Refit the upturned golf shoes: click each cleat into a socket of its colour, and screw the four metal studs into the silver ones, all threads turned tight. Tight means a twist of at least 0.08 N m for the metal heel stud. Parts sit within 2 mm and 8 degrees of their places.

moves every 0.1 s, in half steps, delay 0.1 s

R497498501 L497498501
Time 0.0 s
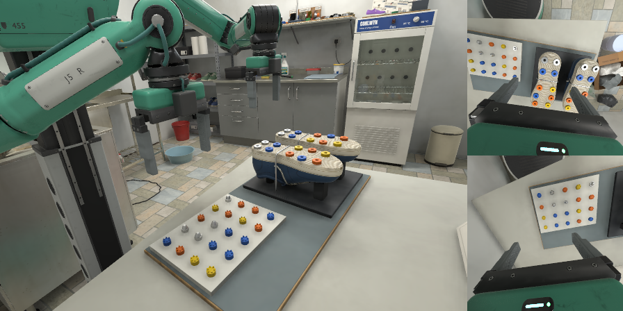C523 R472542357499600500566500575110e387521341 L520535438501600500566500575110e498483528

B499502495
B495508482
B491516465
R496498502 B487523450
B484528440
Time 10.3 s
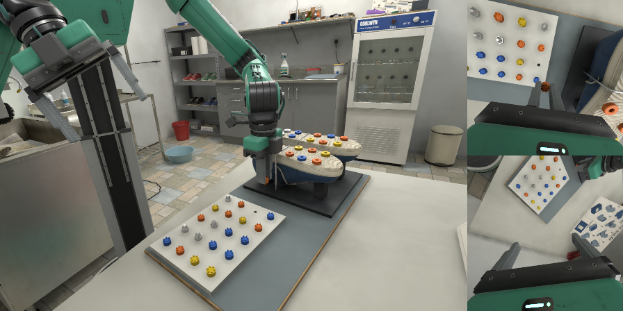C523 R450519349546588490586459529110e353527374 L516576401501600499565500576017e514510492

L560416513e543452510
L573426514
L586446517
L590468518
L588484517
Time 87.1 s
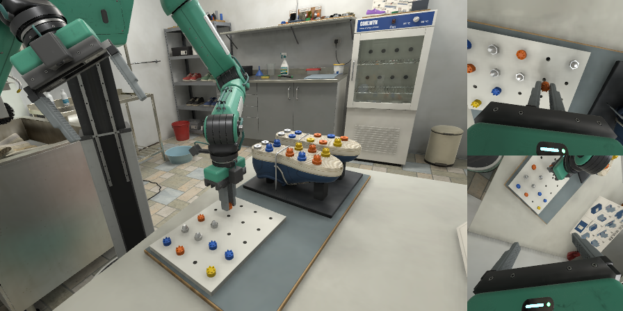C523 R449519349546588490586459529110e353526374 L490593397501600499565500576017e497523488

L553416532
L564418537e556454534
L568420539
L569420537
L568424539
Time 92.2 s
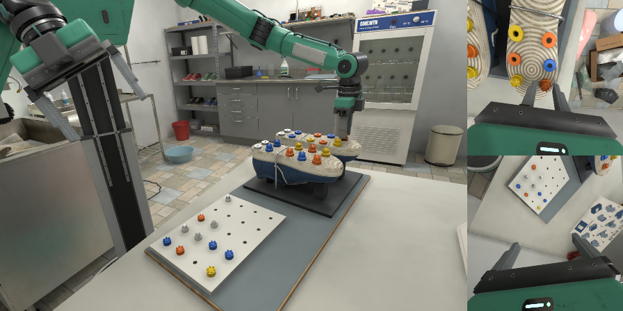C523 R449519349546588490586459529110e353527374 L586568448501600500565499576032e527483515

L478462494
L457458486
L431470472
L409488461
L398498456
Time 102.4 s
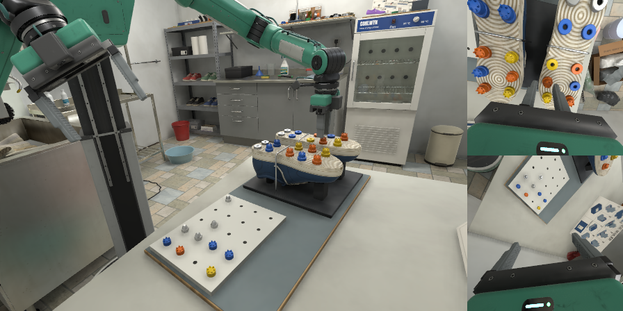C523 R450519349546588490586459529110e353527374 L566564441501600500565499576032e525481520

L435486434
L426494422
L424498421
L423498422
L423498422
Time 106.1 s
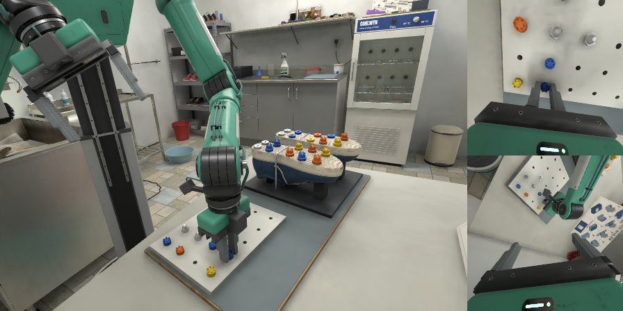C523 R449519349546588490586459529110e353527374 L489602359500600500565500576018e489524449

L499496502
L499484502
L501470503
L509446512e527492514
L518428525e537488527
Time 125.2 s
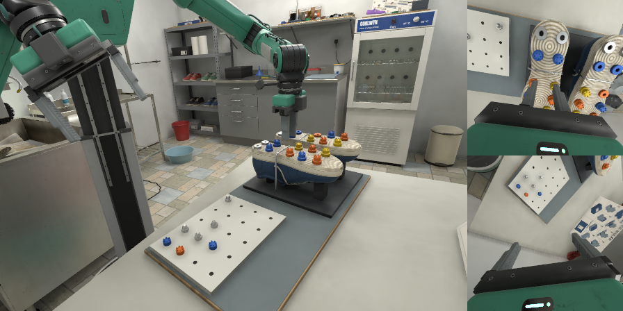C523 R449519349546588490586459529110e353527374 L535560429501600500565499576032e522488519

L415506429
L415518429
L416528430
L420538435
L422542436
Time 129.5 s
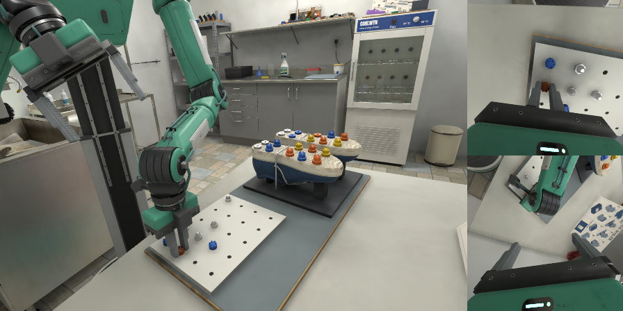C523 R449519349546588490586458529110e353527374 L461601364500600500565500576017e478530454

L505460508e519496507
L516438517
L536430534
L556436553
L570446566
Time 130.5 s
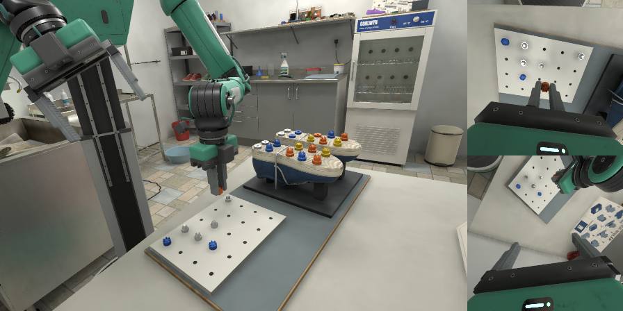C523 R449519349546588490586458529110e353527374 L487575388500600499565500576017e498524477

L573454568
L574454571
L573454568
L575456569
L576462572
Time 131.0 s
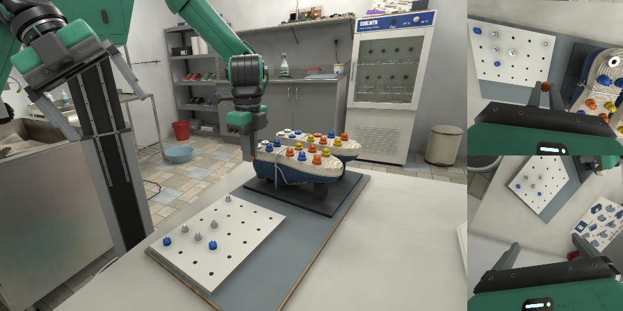C523 R449519349546588490586459529110e353527374 L506564404501600499565500576017e511511497

L577472573
L581482575
L581492575
L581496575
L581498575
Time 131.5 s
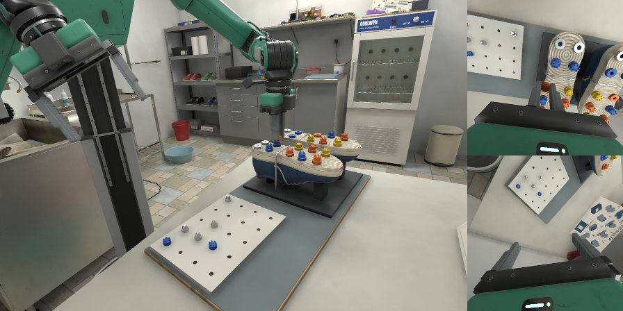C523 R450519349546588490586459529110e353527374 L530558426501600500565500576017e520493516

L581498575
L579498574
L581498575
L582498576
L578498571
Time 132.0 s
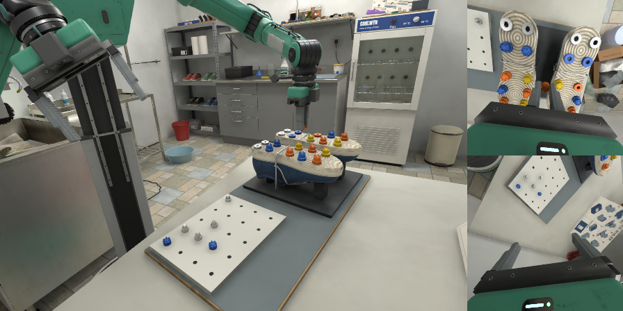C523 R449519349546588490586459529110e353527374 L552558446501600500566500576017e523475529

L571498567
L555496552
L536496536
L516498519
L505498508
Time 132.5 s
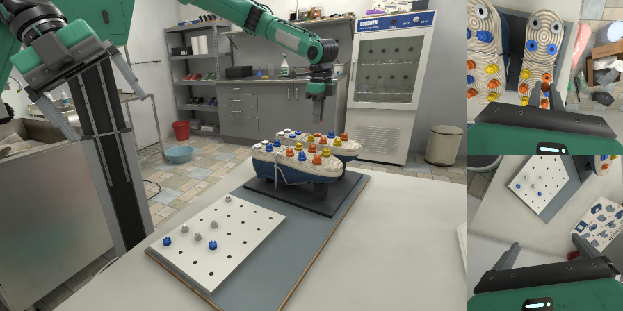C523 R449519349546588490586459529110e353527374 L568558460501600501566499576017e522469534

hold
hold
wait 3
L495496501
hold
hold
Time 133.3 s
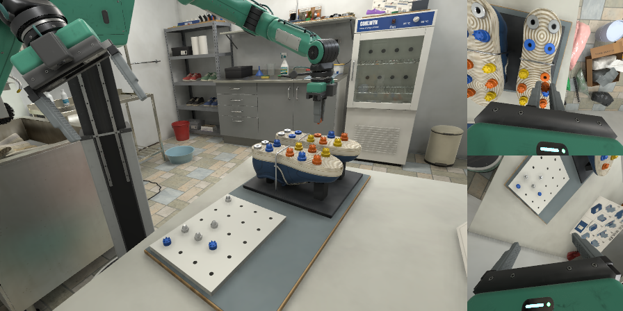C523 R449519349546588490586459529110e353527374 L568557460501600501566499576017e522469534

hold
L497516501
L497534501
L498538499
L498534499
L497526501
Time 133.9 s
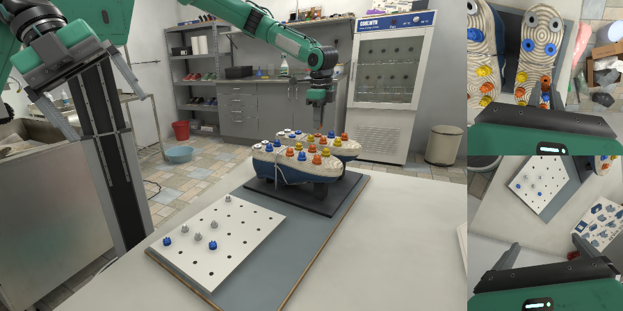C523 R449519349546588490586459529110e353527374 L568564460501600501565499576017e522472532

L496522502
L496524502
L497530501
L497528501
L497528501499500502500
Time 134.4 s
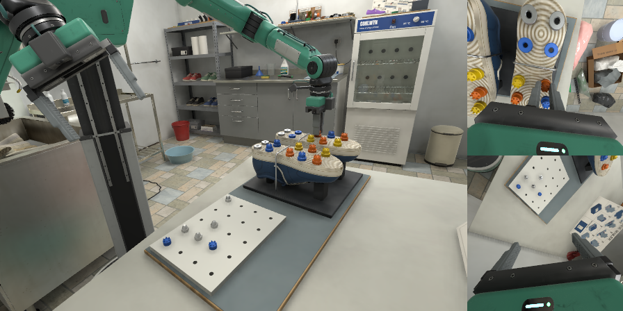C523 R449519349546588490586458530110e353526374 L568568461502600501565498576017e522476531

hold
hold
L496510502
L496498502
L496496500
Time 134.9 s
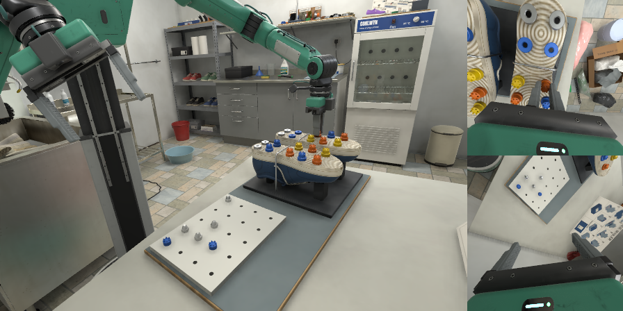C523 R449519349546588490586458529110e353527374 L568569460501600500566499575017e522476531

L496494500
hold
hold
L496494500500500500515
hold
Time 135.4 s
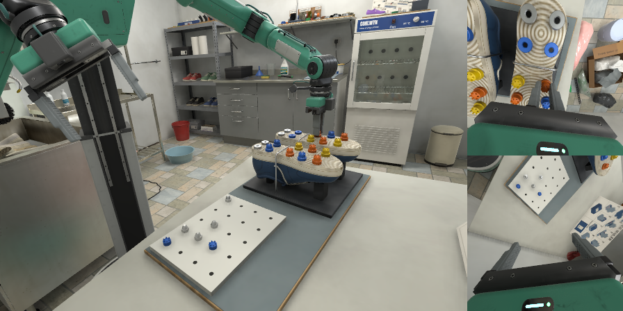C523 R450519349546588490586459529110e353527374 L568569460501600500566499575017e521475531

hold
hold
L499496502
L499486502
L496472500
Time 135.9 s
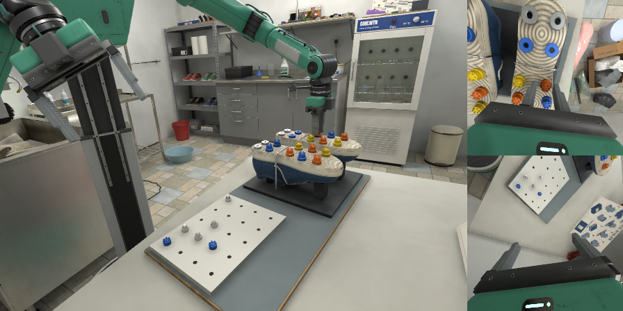C523 R449519349546588490586459529110e353527374 L568568460501600500566499575032e521475531

L483460490
L469458474
L449470453
L431486432
L423496422
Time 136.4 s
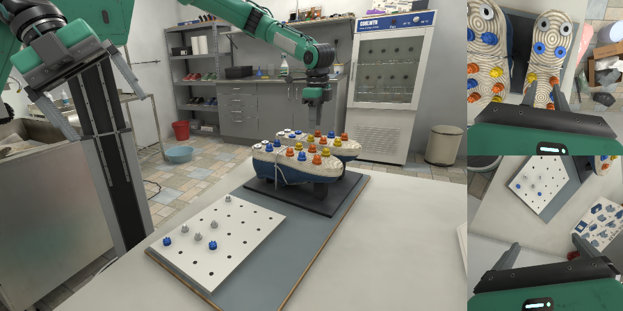C523 R449519349546588490586459529110e353527374 L562560454501600500565499576032e523472532

L421498419
L421498421
L420498420
L420498420
L421498421
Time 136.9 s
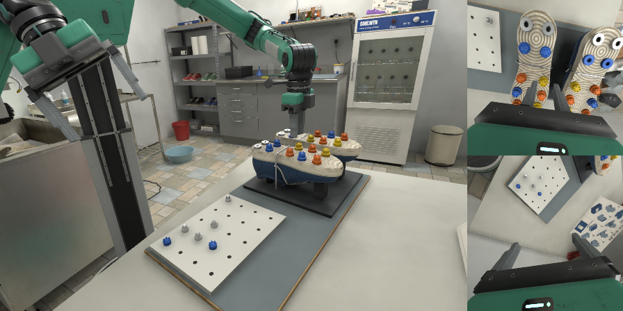C523 R450519349546588490586459529110e353527374 L544560435501600500565499576032e523485521

L421500421
L421504421
L421518421
L426532426
L428542430
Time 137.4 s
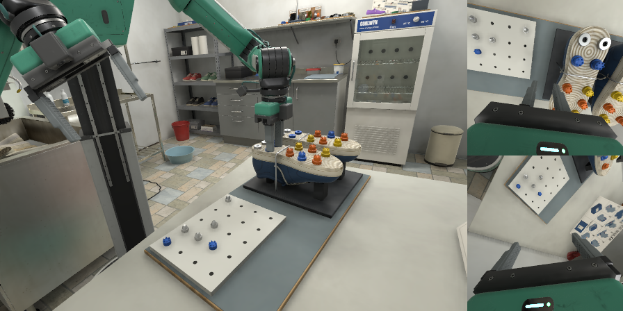C523 R449519349546588490586459529110e353527374 L521562411501600500565499576032e518503503

L431548432
L432552430
L432552430
L430552431
L431552432
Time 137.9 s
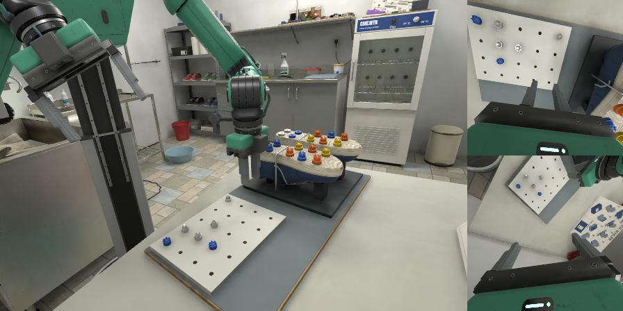C523 R449519349546588490586459529110e353527374 L505574394501600500565500576032e507517484

L432554430
L432552430
L435546437
L443542444
L460530462
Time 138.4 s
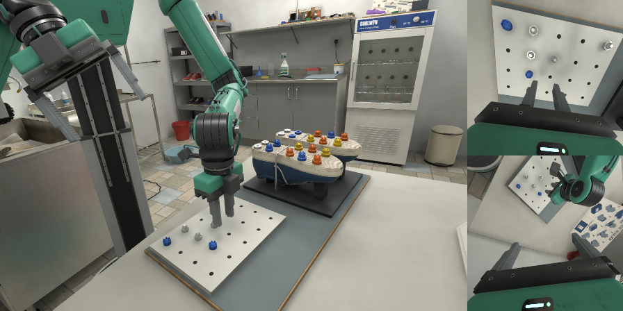C523 R449519349546588490586459529110e353527374 L487589375500600500565500576032e493526465

L476516478
L489506491
hold
hold
hold
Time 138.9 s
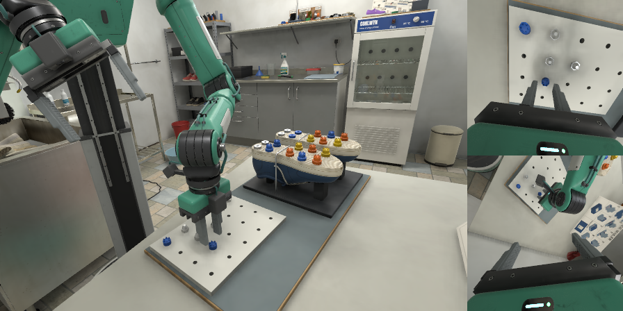C523 R449519349546588490586459529110e353527374 L479595367501600500565500576032e488527458

hold
hold
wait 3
L502516501
L502530501
L497530501
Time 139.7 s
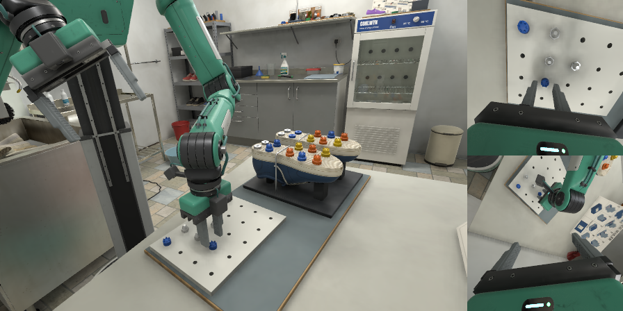C523 R449519349546588490586459529110e353527374 L480598367500600500565500576032e488527458

L497520501
L499510502
hold
hold
L499498502500500500468
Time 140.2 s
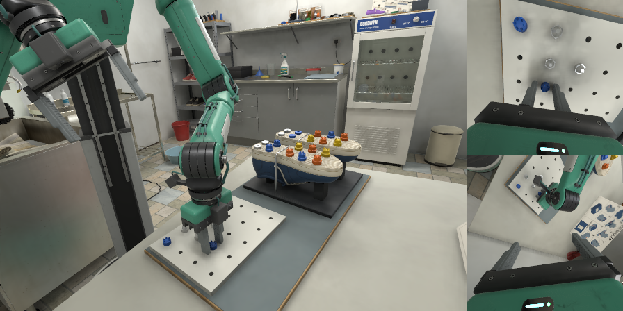C523 R449519349546588490586459529110e353527374 L480602367500600500565500576032e487528458

hold
hold
hold
L499492502
L499480502
L503458507
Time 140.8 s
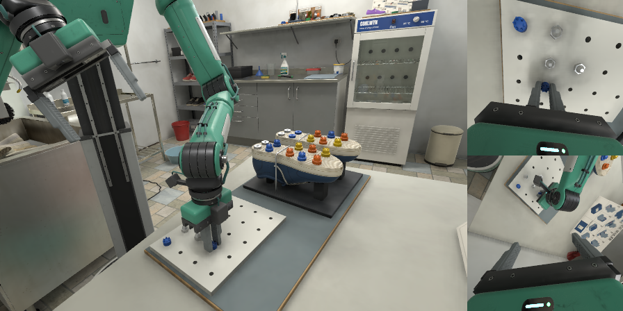C523 R449519349546588490586459529110e353527374 L480602367500600500565500576017e487528458

L510436518
L524426538e539486536
L539430559
L550438575
L555444583
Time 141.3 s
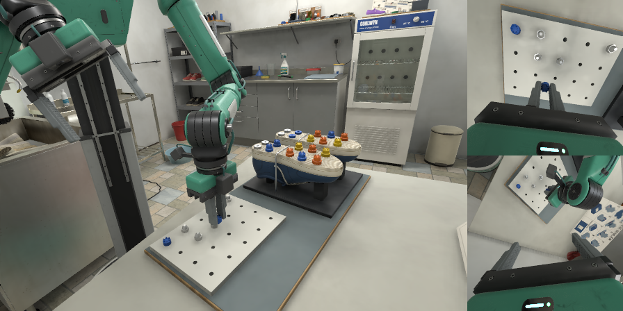C523 R449519349546588490586458529110e353527374 L485586374501600499565500576017e494525467

L555444583
L553444582
L552446579
L554446580
L553446582
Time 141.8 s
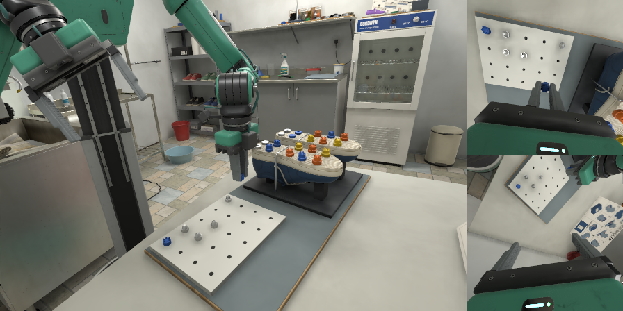C523 R449519349546588490586459529110e353527374 L500571396500600499565500576017e507517489

L553448582
L555456583
L557466587
L560480590
L561490591
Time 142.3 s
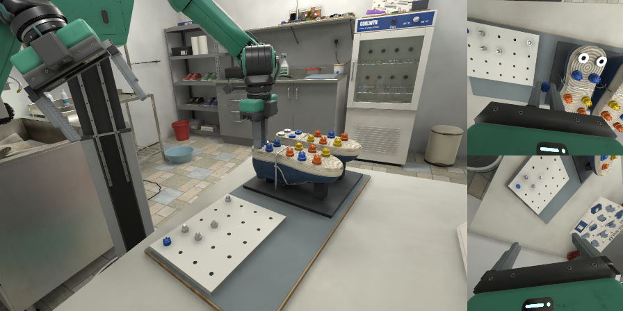C523 R450519349546588490586459529110e353527374 L516559418500600499565500576017e517500511

L561496591
L561498591
L561498591
L561498591
L556498588
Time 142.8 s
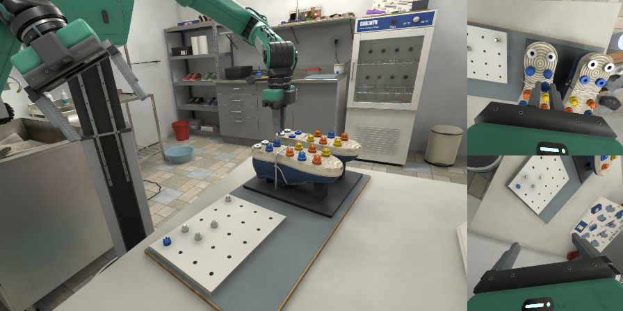C523 R449519349546588490586459529110e353527374 L533557443500600499565500576017e521476531

L552500583
L544500567
L528498543
L513498524
L504498509
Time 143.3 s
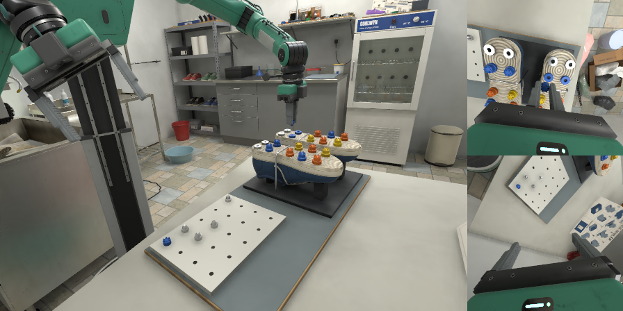C523 R449519349546588490586459529110e353527374 L546557462501600500566500575017e516467542

hold
hold
hold
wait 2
L495498501
hold
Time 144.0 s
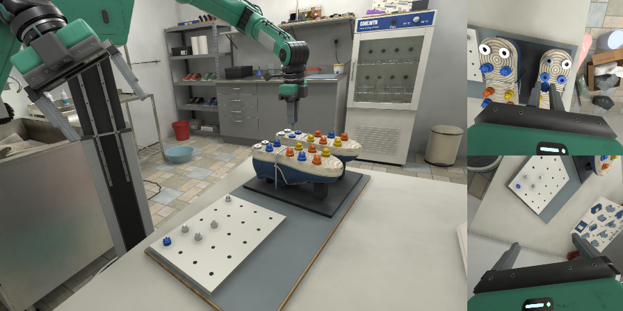C523 R449519349546588490586459529110e353527374 L547557463501600500566499576017e515467543

hold
L497496501
hold
L497500501
L497516501
L497532501
L499536502
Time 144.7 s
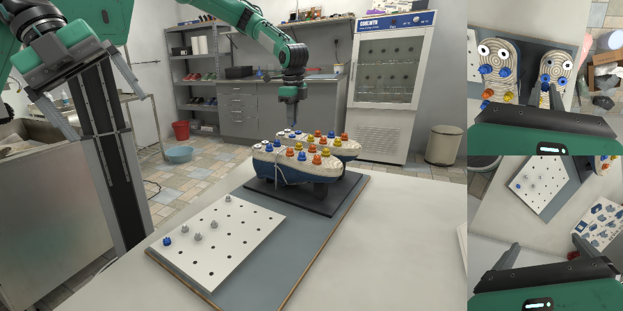C523 R449519349546588490586459529110e353527374 L546560463501600500566499575017e515468542

L499534502
L497526501
L497522501
L497524501
L497528501
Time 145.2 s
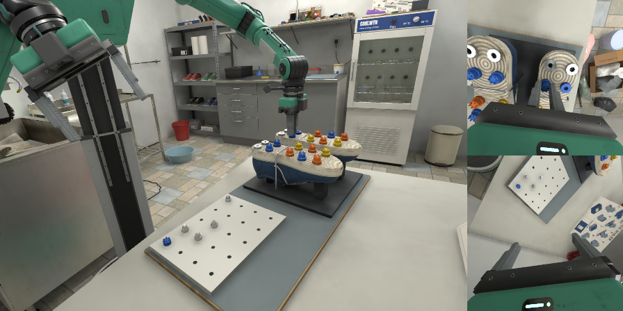C523 R449519349546588490586459529110e353527374 L546568463501600500566499575017e516471540

L497528501
hold
hold
hold
L496510502
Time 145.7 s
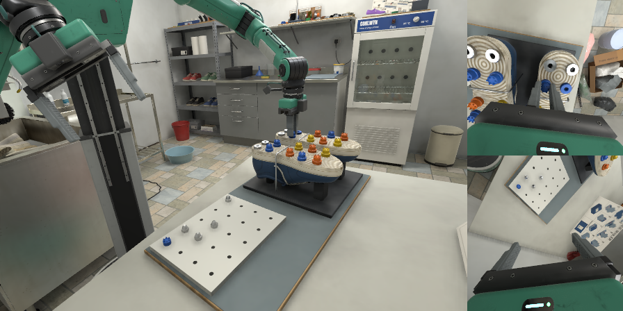C523 R449519349546588490586458529110e353526374 L547569463501600500566499575017e516472539

L496498502
L497496501
hold
hold
hold
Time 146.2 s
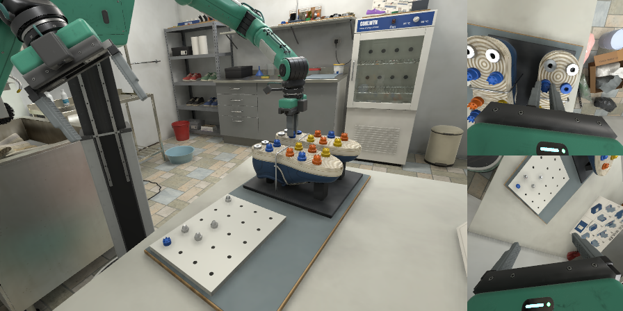C523 R450519349546588490586459529110e353527374 L547569463501600500566499575017e516471540

L497496501500500500515
hold
hold
hold
L497494501
L497484501
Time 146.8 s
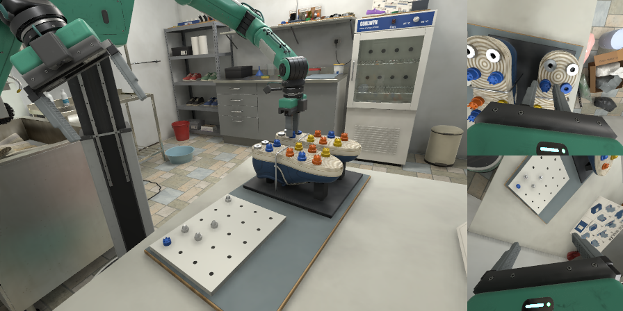C523 R449519349546588490586459529110e353527374 L547568463501600500566499575032e516471540

L494472499
L483462490
L468458476e509486496
L446470455e519496481
L428488435
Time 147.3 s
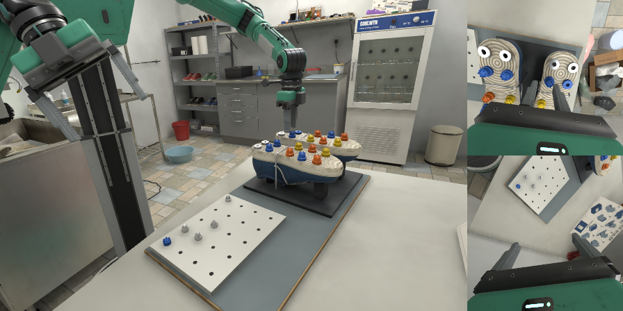C523 R450519349546588490586459529110e353526374 L545562461501600500566499576032e517468541

L419496425
L416498423
L417498426
L415498424
L415500424
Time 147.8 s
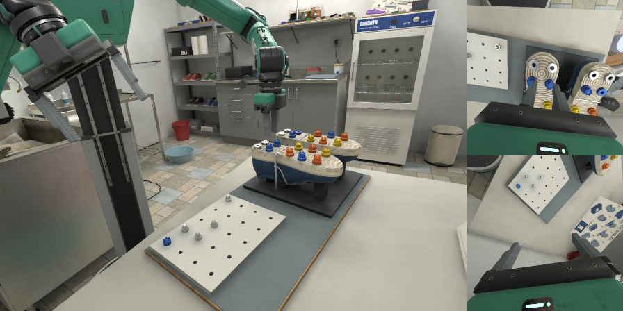C523 R450519349546588490586459529110e353526374 L523560441501600500565499576032e520479530

L415504424
L417514426
L419526425
L423538430
L423542430
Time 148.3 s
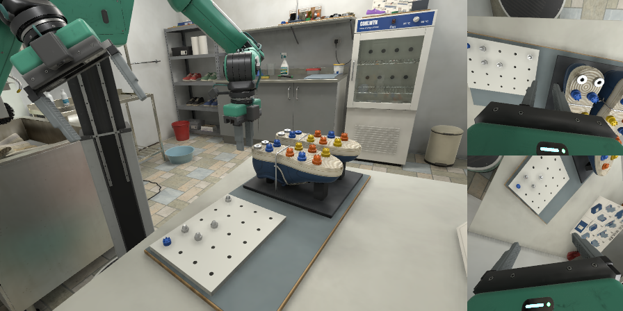C523 R449519349546588490586459529110e353526374 L501563420501600500565500576032e512504512

L422544431
L424544432
L424546432
L425544431
L425544431
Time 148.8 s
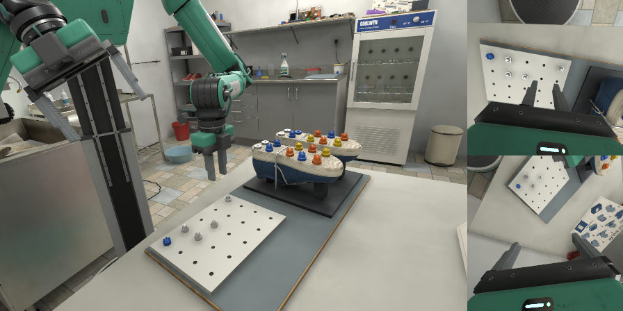C523 R449519349546588490586459529110e353526374 L481576401500600500565500576032e499521492

L424544432
L424544432
L425544431
L433540438
L441534447
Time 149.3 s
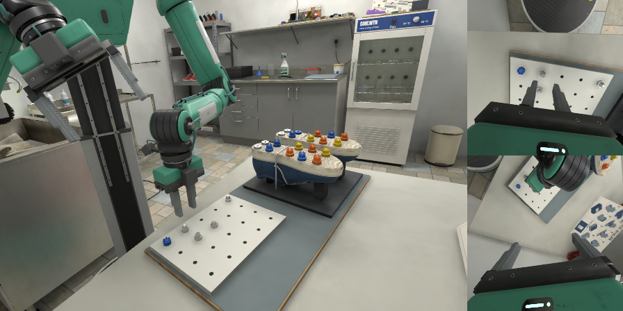C523 R449519349546588490586459529110e353526374 L461589382500600500565500576032e483530471

L456524461
L472514476
L487506490
hold
hold
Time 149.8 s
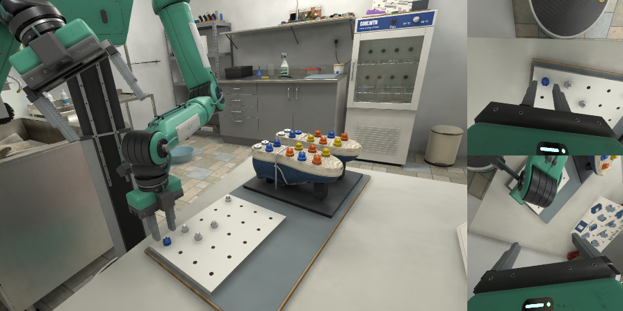C523 R449519349546588490586458529110e353526374 L451595372500600500565500576032e475532462

hold
L499498502
hold
L501498503
hold
hold
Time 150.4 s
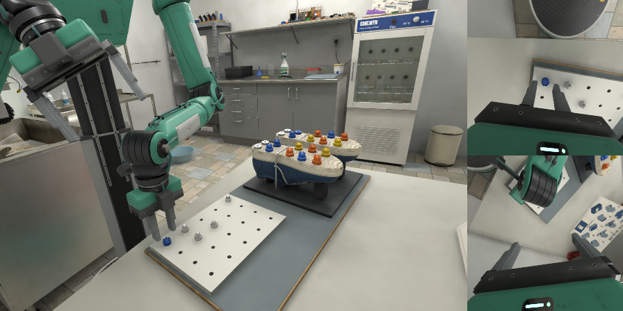C523 R449519349546588490586458529110e353526374 L451595373500600500565500576032e475532462

hold
L500516500
L500530500
L499530502
L499520502
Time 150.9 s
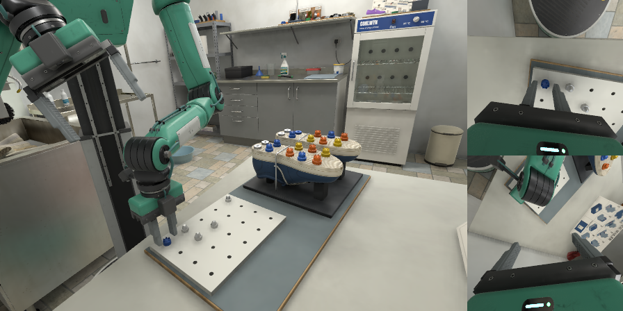C523 R449519349546588490586458529110e353526374 L452599373500600500565500576032e474532462

L499510502
hold
hold
hold
L499498502500498500468
hold
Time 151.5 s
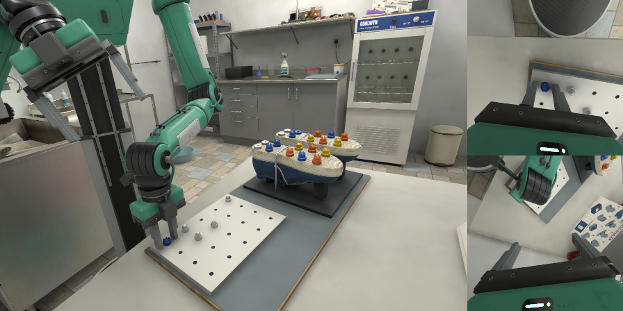C523 R449519349546588490586458529110e353526374 L452601373500600500565500576032e474533461

hold
hold
L499492502
L499480502e512498496
L506460506
L516438517500502500500
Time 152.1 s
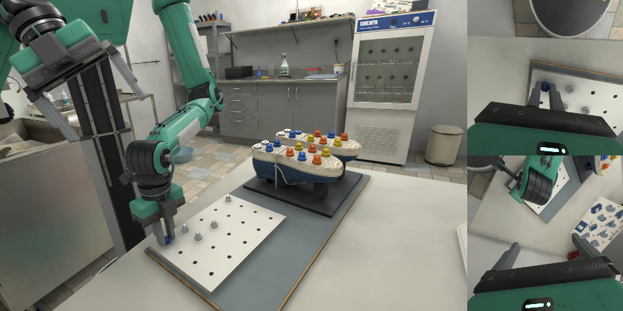C523 R449519349546588490586458529110e353527374 L452600373500600500564500577017e474532462

L531430533
L551436555
L566446568
L573452573
L574454574
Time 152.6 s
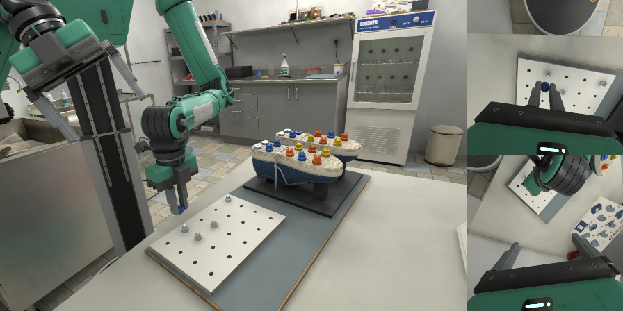C523 R449519349546588490586458529110e353527374 L462583383500600499565501576017e485530473

L573454573
L571454572e559460569
L571454572
L571454572
L571454572
